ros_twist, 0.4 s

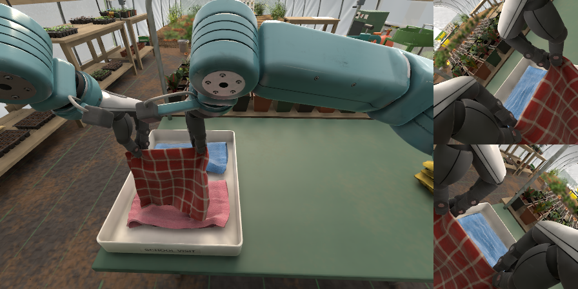R 496 36 205, -2 0 -100, 96 29 -2, 0, tips 14 39 124, 21 49 125, 4 50 124. L 487 156 205, -1 0 -100, -96 30 2, 0, tips 16 -37 125, 22 -51 126, 5 -48 125. Base. Head 0 40. Camera 206 0 450, 77 0 -64, 0 -100 0

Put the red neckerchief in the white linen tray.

right_twist: {linear: {x: 0.031, y: -0.001, z: -0.043}, angular: {x: -0.04, y: 0.08, z: 0.00}}
right_gripper: {position: 0.000}
right_thumb: {thumb_x: 0.000, thumb_y: 0.000, thumb_z: 0.000}
right_index: {index_x: 0.000, index_y: 0.000, index_z: 0.000}
right_middle: {middle_x: 0.000, middle_y: 0.000, middle_z: 0.000}
left_twist: {linear: {x: 0.034, y: 0.000, z: -0.042}, angular: {x: 0.04, y: 0.09, z: 0.00}}
left_gripper: {position: 0.000}
left_thumb: {thumb_x: 0.000, thumb_y: 0.000, thumb_z: 0.000}
left_index: {index_x: 0.000, index_y: 0.000, index_z: 0.000}
left_middle: {middle_x: 0.000, middle_y: 0.000, middle_z: 0.000}
cmd_vel: {linear: {x: 0.000, y: 0.000}, angular: {z: 0.000}}
head: {pan: 0.00, tilt: 0.00}
